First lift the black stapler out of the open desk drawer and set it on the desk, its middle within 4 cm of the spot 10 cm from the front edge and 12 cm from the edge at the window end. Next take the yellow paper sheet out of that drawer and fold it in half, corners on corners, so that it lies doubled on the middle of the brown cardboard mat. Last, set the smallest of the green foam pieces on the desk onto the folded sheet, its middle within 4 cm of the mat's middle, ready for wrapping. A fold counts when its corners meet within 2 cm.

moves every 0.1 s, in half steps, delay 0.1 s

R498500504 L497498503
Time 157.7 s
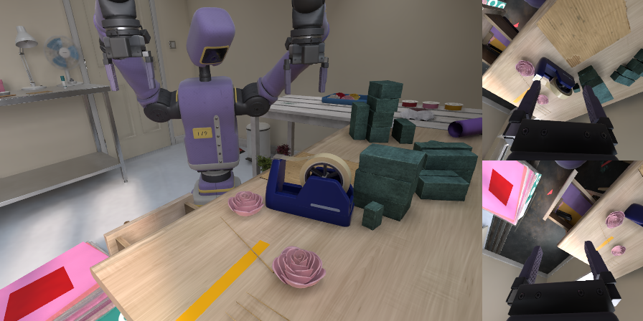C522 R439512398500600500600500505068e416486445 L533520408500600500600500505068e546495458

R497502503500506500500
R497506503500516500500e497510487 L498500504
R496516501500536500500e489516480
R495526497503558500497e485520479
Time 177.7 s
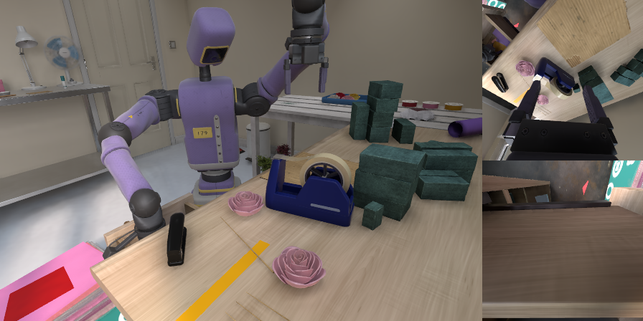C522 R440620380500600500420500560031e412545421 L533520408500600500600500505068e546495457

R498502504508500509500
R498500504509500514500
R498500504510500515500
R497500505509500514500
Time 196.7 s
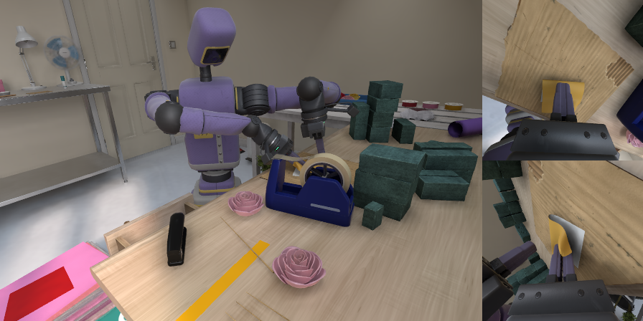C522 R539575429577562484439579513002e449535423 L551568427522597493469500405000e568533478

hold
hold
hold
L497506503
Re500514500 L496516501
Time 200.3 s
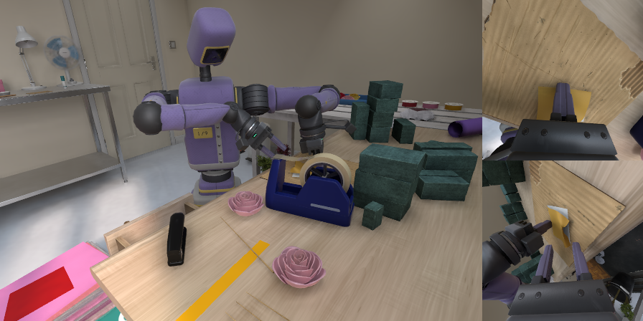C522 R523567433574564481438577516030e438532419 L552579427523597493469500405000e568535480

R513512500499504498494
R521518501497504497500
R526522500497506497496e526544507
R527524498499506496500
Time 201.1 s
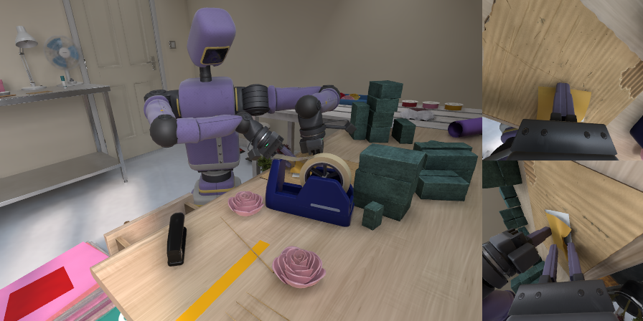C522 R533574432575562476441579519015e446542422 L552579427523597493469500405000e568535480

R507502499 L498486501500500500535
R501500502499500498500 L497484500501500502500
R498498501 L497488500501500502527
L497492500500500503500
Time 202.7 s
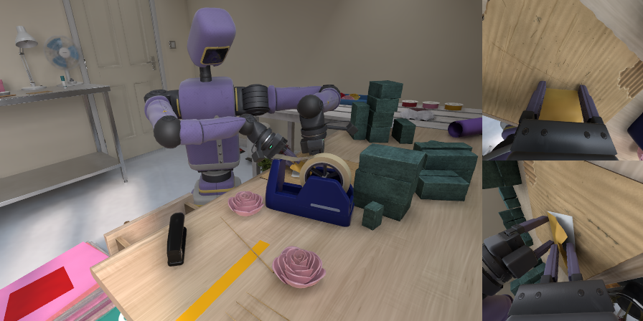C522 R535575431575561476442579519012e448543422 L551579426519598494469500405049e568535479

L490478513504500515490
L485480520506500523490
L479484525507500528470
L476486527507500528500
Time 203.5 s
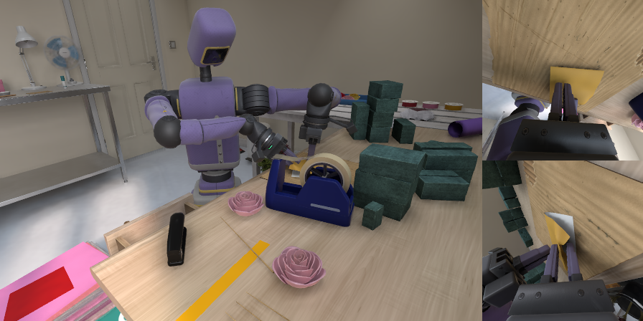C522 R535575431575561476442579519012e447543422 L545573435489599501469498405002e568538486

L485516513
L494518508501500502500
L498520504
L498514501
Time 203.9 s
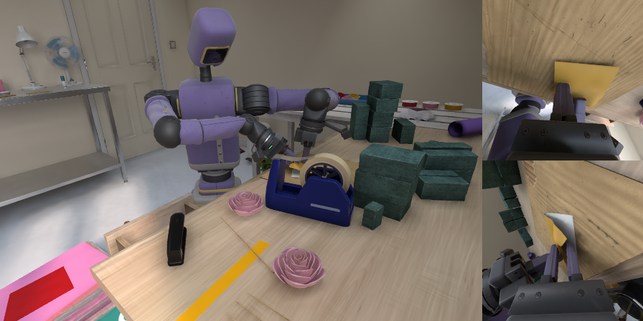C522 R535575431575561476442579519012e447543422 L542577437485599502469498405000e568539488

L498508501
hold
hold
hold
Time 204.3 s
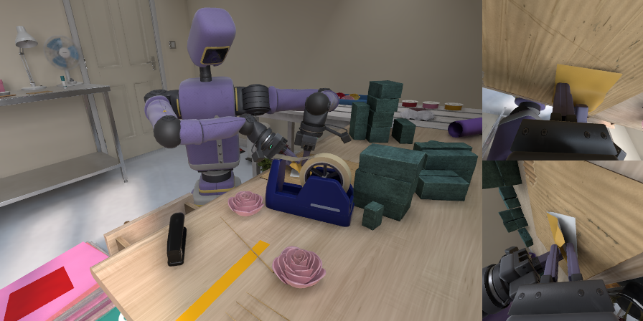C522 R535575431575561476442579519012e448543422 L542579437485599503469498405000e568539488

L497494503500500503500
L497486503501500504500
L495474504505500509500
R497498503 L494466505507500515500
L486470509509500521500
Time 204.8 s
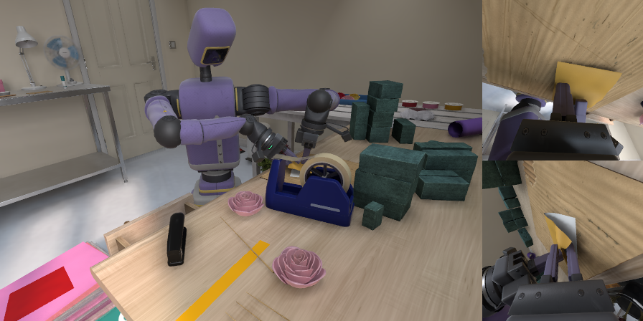C522 R535575431575561476442579519012e448543422 L541576437481598504469498405000e568539488

L480478511512500524500
L478492511511500522500e498504491
L476506509507500518500
L482516507503500510500
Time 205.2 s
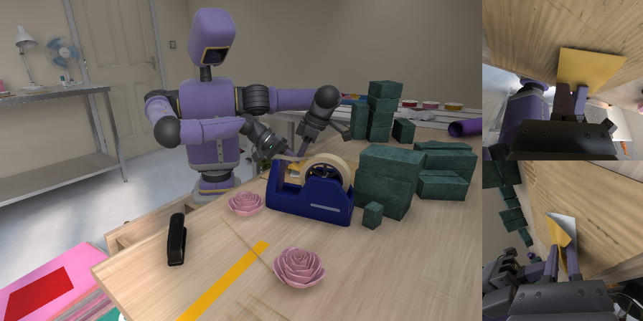C522 R535575431575561476442579519012e447543422 L537572439463592512469500405000e568539487

L489524506
L495522504
L497520503500500500500
L497514503
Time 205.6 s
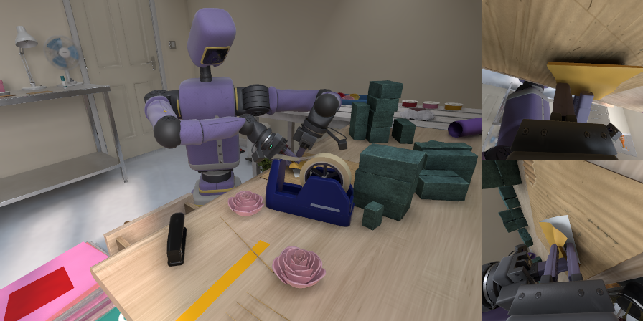C522 R535575431575561476442579519012e447543422 L536577440460591513469500405000e568540488

L498506501
hold
L500502503
hold
hold
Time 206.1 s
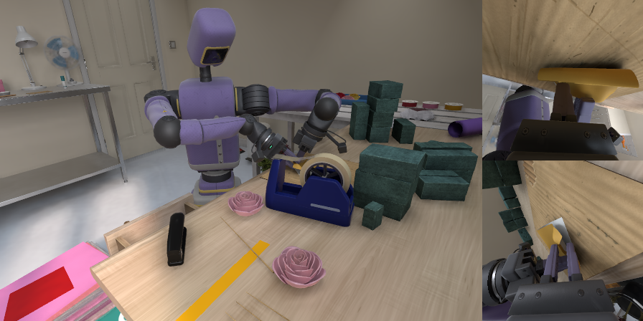C522 R535575431575561476442579519013e448543422 L535579440460591513469500405000e568540488

R496498501500496500500
R493498501500490500500
R488498502500484500500
R486498501500480500500e478486492
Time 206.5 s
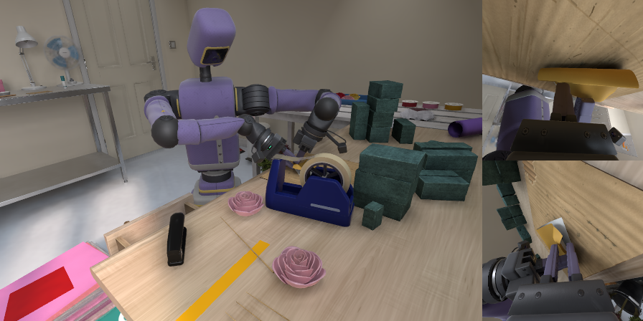C522 R534575431576562480441579516012e446543422 L536579440460591513469500405000e568540488

R487498500500482500500e482484494
R490498500500488500500e486490496
R494500502500494500500e493496498
R497500503
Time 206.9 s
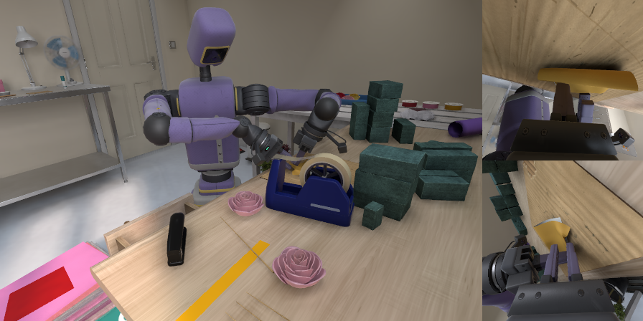C522 R532575431578562489439579509012e442540420 L536579440460591513469500405000e568540488

hold
R498498501
R498498501500498500500
R498500501498494501500
R498502501498490501500
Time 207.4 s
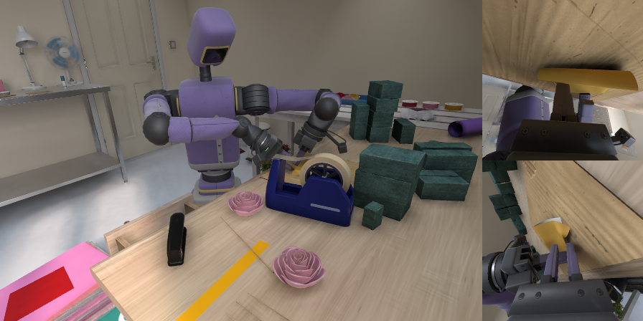C522 R532575431578562490439579508012e442539420 L536579440460591513469500405000e568540488

R497500500500486503500
R496500498498482504500
R499500498498480504500
R499500498498482504500
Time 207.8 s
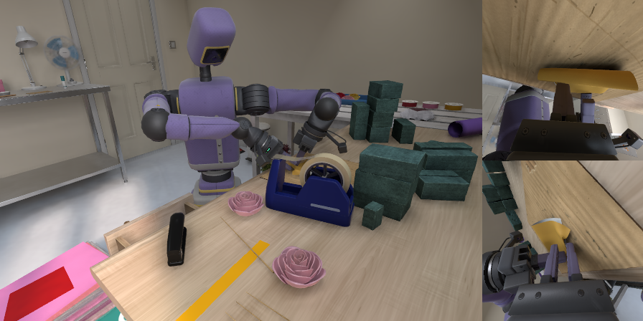C522 R532576430577564499436577500012e442535420 L536579440460591513469500405000e568540488

R496500498498482504500e507474502
R496500498498480504500
R499500498497482503500
R498500501497484503500
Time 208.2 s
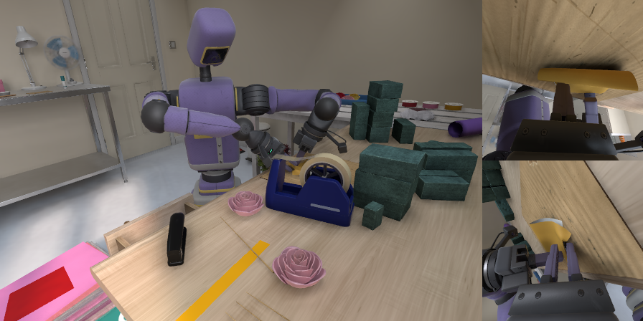C522 R532576429575566508435575491012e442531420 L536579440460591513469500405000e568540488

R503498503
R507498505500496500500
R509498505
R511498504500500500500
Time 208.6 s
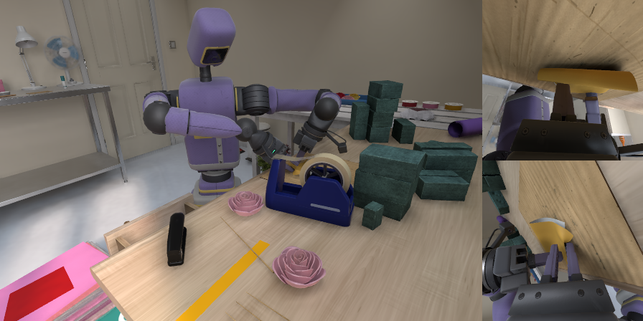C522 R533576429573567513435574485012e443533421 L536579440460591513469500405000e568540488

R508498501
R507498496
R506498495
R506498492
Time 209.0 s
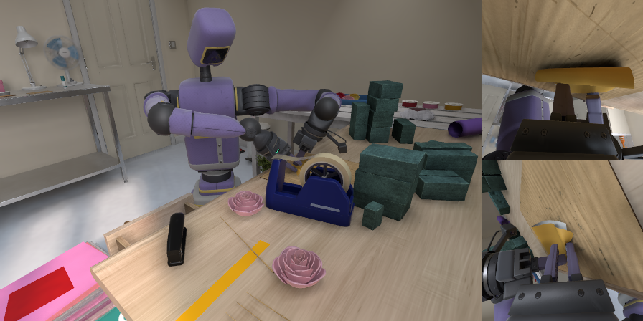C522 R536576428573567513435574485012e446534421 L536579440460591513469500405000e568540488

R505498491
R502496490
R504496492
R505498493
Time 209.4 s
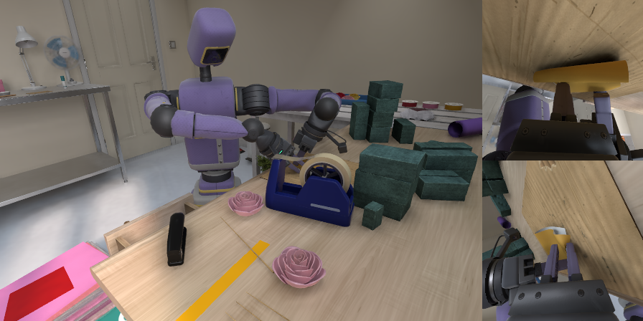C522 R537576426573567513435574485012e447535422 L536579440460591513469500405000e568540488

R508498494
R508498494
R507498496
R507498496
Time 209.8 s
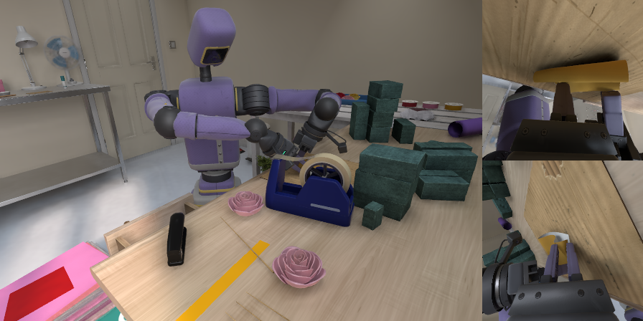C522 R539576424573567513435574485012e449536422 L536579440460591513469500405000e568540488

R507498496
R504498499
R501498502
hold
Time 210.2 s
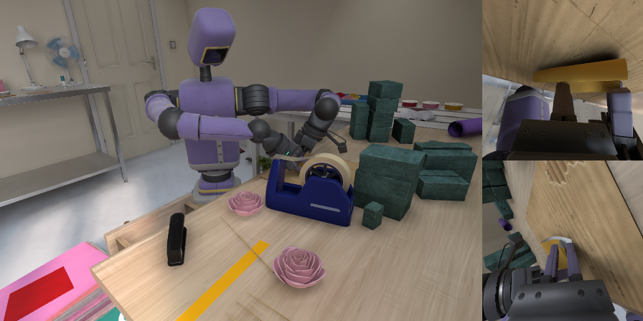C522 R541576423573567513435574485012e451537423 L536579440460591513469500405000e568540488

R498498501
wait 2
R497498503500500500494
R497498503500500500494
R497498503500500500494
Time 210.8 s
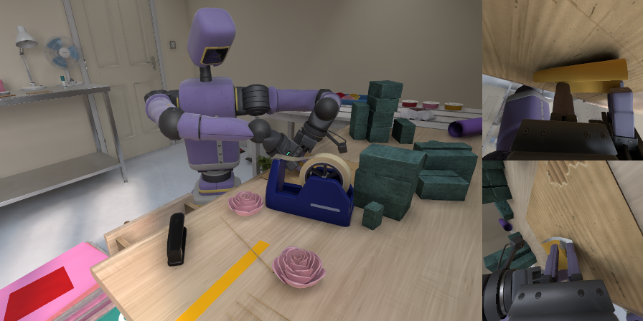C522 R542576423573567513435574485010e451537423 L536579440460591513469500405000e568540488

R497498503500500500495
hold
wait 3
R497498503500500500513
hold
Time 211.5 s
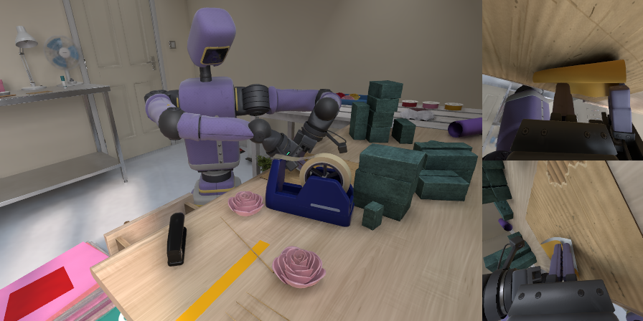C522 R541576423573567513435574485001e451538423 L536579440460591513469500405000e568540488

hold
hold
hold
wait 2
R495496507499502498500
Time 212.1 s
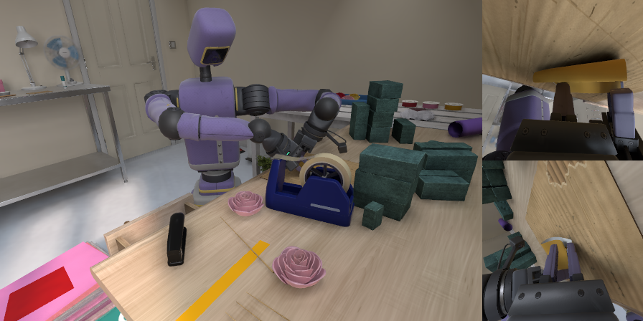C522 R541576423573567513435574485014e451537423 L536579440460591513469500405000e568540488

R489494509
R483490511500504500500
R477486513502508499504
R474480516500510497500e476464493
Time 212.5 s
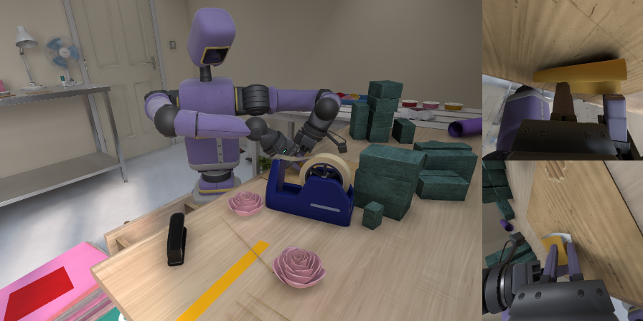C522 R539574424574567511435574487014e449535422 L536579440460591513469500405000e568540488

R467476517499512496507e473448496
R460474515502514496500e469450497 Le499502493
R452472514503516497504e462458498
R445472512502520499500e452474495
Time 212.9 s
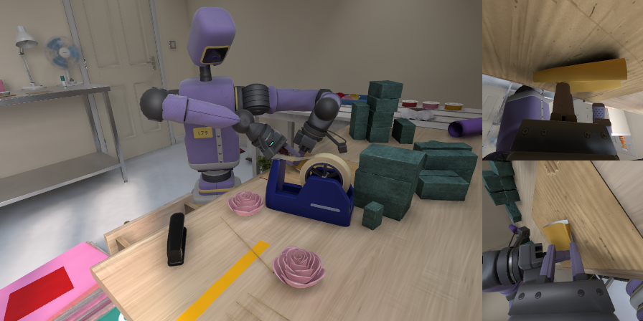C522 R531569427576564504436576494025e442524421 L536579440460591513469500405000e568540488

R441472510502520499503e447486495
R440472508503520500500e449488498
R447476508503518500500e457486501
R461482506501512502500e464492501
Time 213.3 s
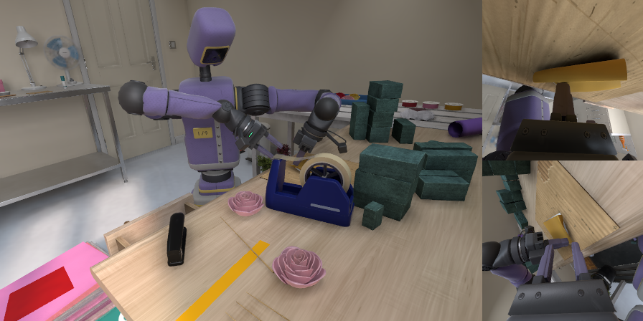C522 R519563428577564493436577505028e430519420 L536579440460591513469500405000e568540488

R474488503501508502500e481494502
R487494503e493500501
Re497500500
hold
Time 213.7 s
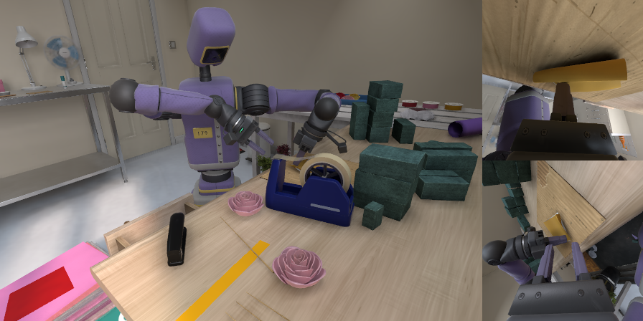C522 R514561429576564489436577509028e425518421 L536579440460591513469500405000e568540488

hold
L498496501
L500490503
L501480504499496498500
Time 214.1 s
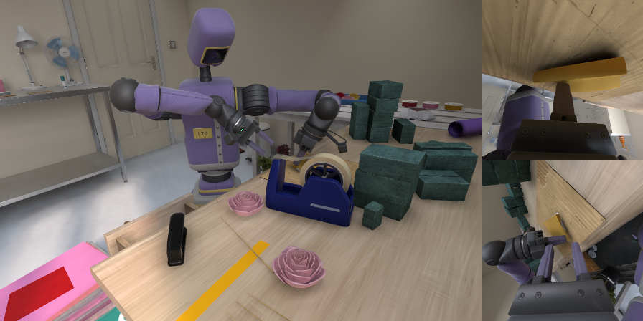C522 R514561429576564489436577509028e425518421 L536578440460591513469500405000e568540488

L504468505499492496510
L508464504499486493508
L513464503498480491519
L518468500497476490500
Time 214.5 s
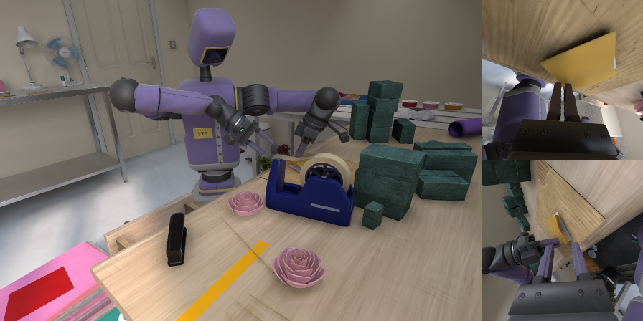C522 R514561429576564489436577509028e425518421 L538571440463593508480500402006e568541490

L524474498498472488526
L527478496501468489500
L526482494501468489510
L525492495500470487500
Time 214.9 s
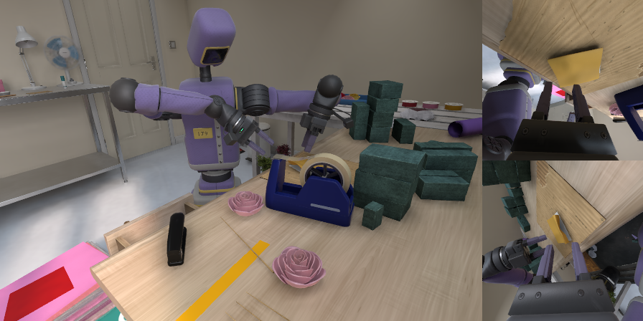C522 R514561429576564490436577509028e425518421 L544566439471596500503501400041e567541491

L523502494500470487508
L523508494503470487500
L522512495503470487503
L516510494502476490500
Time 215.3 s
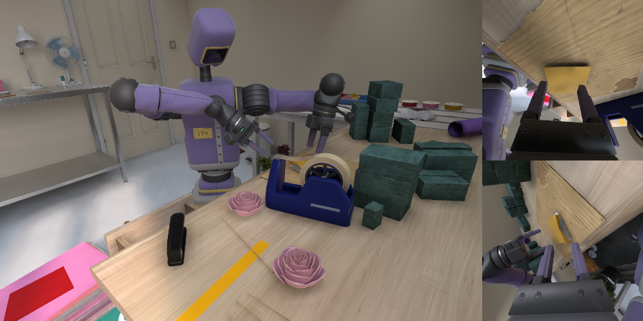C522 R514561429576564489436577509028e425518421 L549567438479598496524501403052e567541492

L509506498501486494500
L503502500499494496500
hold
L498498501500500500500
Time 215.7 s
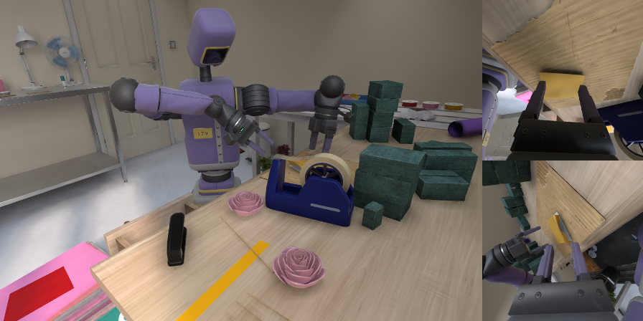C522 R514561429576564489436577509028e425518421 L551569437484599494533500406052e567540492

hold
hold
L494506502500498500500
L490516500500496497500
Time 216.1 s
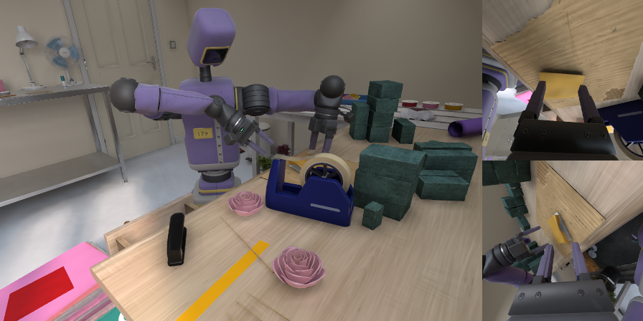C522 R514561429576564489436577509028e425518421 L551569437483598494534500406052e567541492

L486528499500494497500e499506496
L483534498502494499500
L489530499
L496526501499498498500
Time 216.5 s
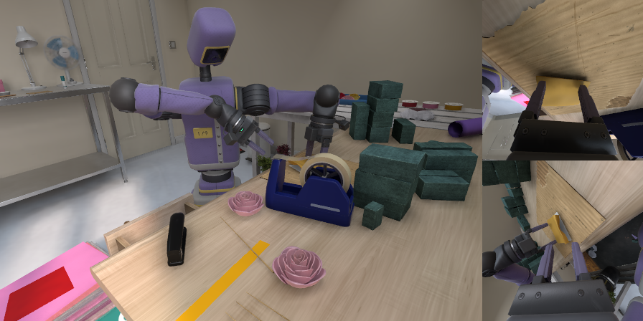C522 R514561429576564489436577509028e425518421 L549576436485599495537501407052e567542492

L498516501
L501508502
L505504496
L509500492
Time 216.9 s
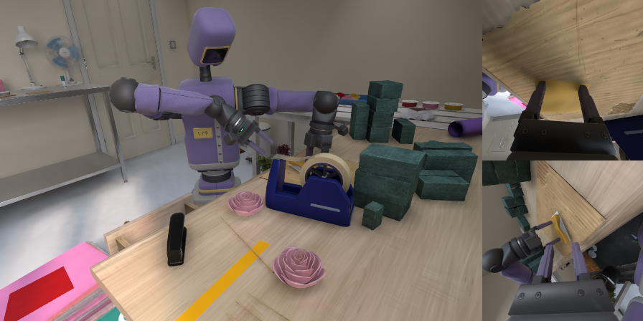C522 R514561429576564489436577509028e425518421 L549579436486599494538500407052e567542493

L512500490
L515500487
L515500487
L515500487
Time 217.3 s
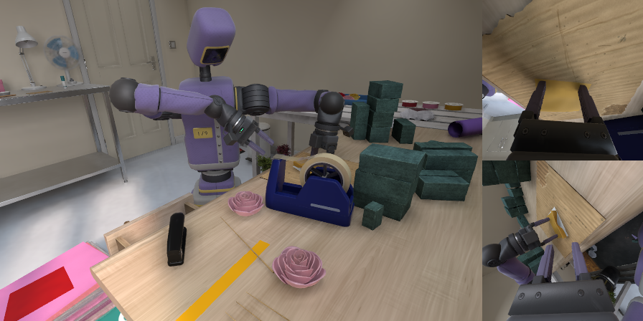C522 R514561429576564489436577509028e425518421 L552579433486599494538500407052e567541491

L512500490
L508500494
hold
hold
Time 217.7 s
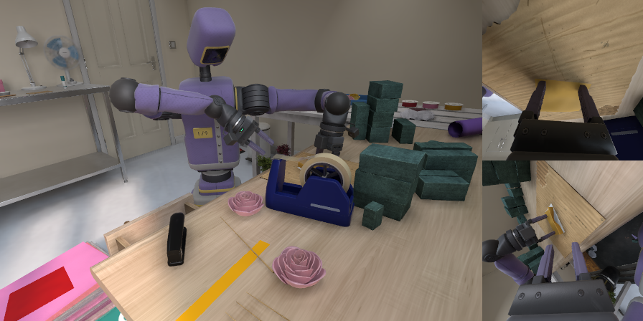C522 R514561429576564489436577509028e425518421 L555579431486599494538500407052e568540489

hold
L498496501
L498494501
L498490501
L497482503499502498500
L498472501497506497500
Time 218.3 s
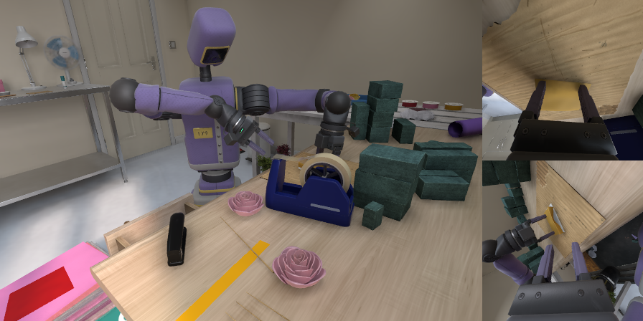C522 R514561429576564489436577509028e425518421 L555578430486599494538500407052e568540489

L499464498496512495497
L499456498494518489500
L499450496491524486500
L497456490490528485500
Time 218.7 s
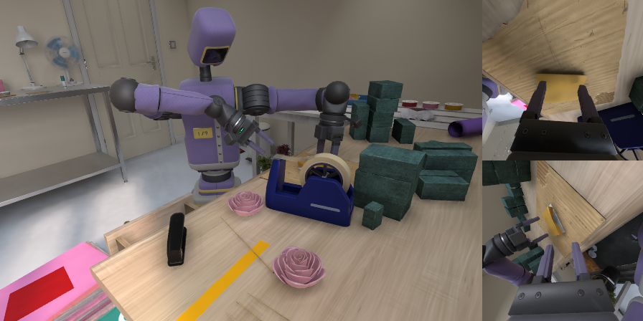C522 R514561429576564489436577509028e425518421 L555571430490599492529495404049e568538488

L494466487490528485496
L492478484490528485500
L491488479487530485496
L490494475487530485500
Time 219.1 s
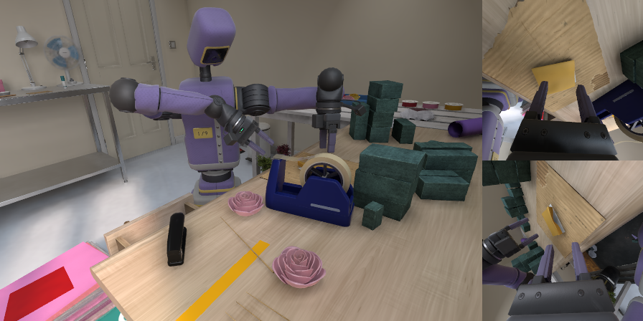C522 R514561429576564489436577509028e425518421 L555563427499599486507486401045e568536484

L490494475489530483496
L488494476489530483500
L488496476489530483495
L488496476487530485500
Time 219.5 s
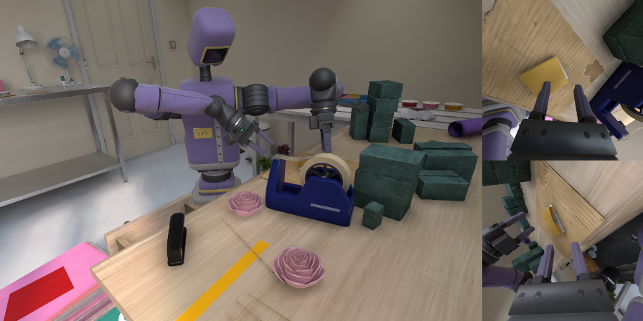C522 R514561429576564489436577509028e425518421 L552562420508597475478478405033e568534481

L488494473487530485496
L488494473489530483500
L487496475489530483495
L487494475487530485500
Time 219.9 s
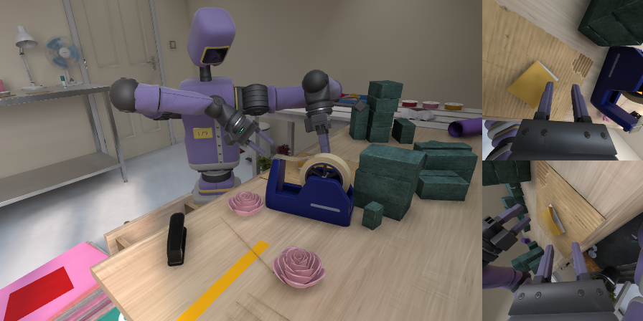C522 R514561429576564489436577509028e425518421 L551562414512593466457474414028e568533479

L488494476489530486496
L490496475489528486500
L491500474487528485496
L493502472489530483500
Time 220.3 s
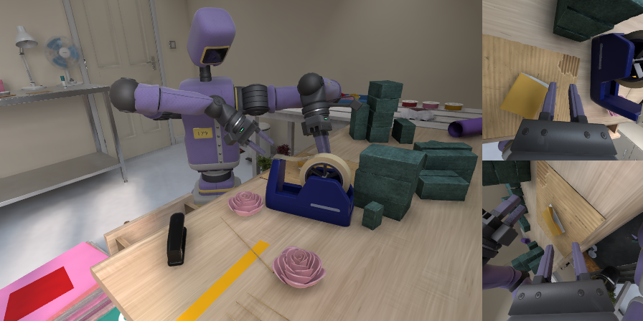C522 R514561429576564489436577509028e425518421 L548561408514588455435474428019e568532477

L496506470489530483496
L499508470487528485500
L500510469487530485497
L500510469487530485500
